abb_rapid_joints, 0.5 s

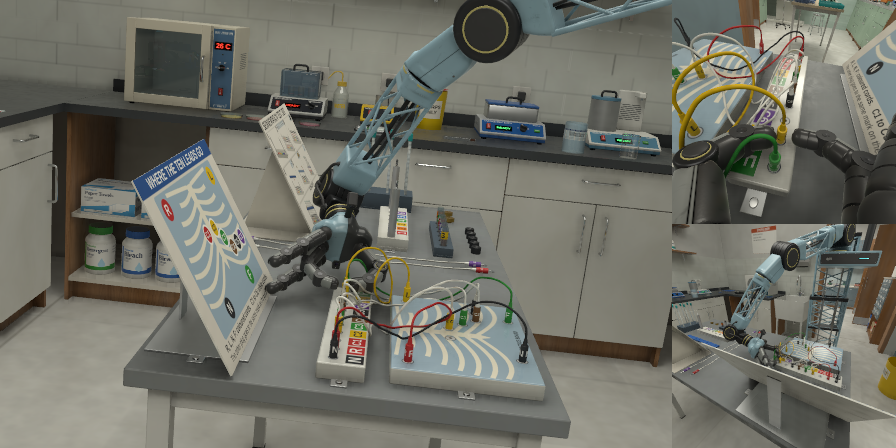R joints 35 104 -12 43 -120 -92 110, 664 -241 845, 5 91 -41, 100 -4 5, 17, tips 0 -21 158, 30 125 157, 0 19 160, -30 123 158. Torso joints 832. Camera 908 1138 1298, -15 -96 -24, -99 13 9
MoveAbsJ [34.8,103.6,-12.1,43.2,-119.6,-92.2,109.9], vmax, fine, tool0;
g_MoveTo 16.5;
Set_thumb [0.0,-20.9,157.6];
Set_index [30.3,125.2,156.6];
Set_middle [0.0,18.9,160.1];
Set_ring [-30.3,123.2,158.5];
Set_torso [832.3];

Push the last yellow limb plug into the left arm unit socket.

MoveAbsJ [28.4,92.2,-16.1,61.6,-119.0,-78.7,106.6], vmax, fine, tool0;
g_MoveTo 16.2;
Set_thumb [0.0,-20.9,158.2];
Set_index [30.3,124.6,156.9];
Set_middle [0.0,18.6,159.9];
Set_ring [-30.3,124.8,157.3];
